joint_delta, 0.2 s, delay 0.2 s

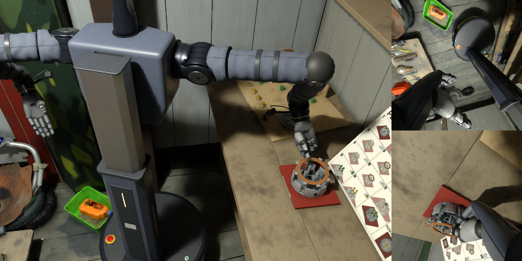R joints 21 100 -73 106 70 -81 3, 91 -609 888, -92 -36 -16, 22 -13 -97, 0, tips 15 38 125, 17 51 125, 6 45 62, -10 43 56, -22 42 50. L joints 75 123 -126 118 106 -82 37, 11 377 912, -63 -77 -9, -1 -11 99, 96, tips 15 12 123, 21 -106 124, 4 -106 125, -13 -107 122, -28 -104 102. Torso joints 730. Base. Camera -802 -437 1798, 70 19 -69, 25 -97 -1

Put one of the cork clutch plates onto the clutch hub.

R488464490469484521511501t503516494i501493498m500500500r500500500l500500500 B500500500
